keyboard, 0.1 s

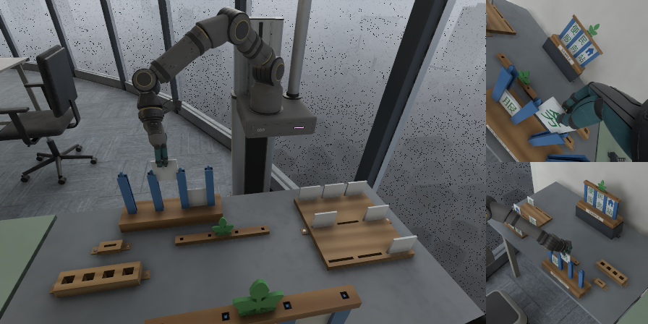R -215 409 586, -1 100 -2, 29 -2 -96, 1, tips 12 31 105, 17 46 105, 3 44 105. Base. Camera 625, 1 57 82, 100 -2 0

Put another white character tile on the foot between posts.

> f17 e1 x1
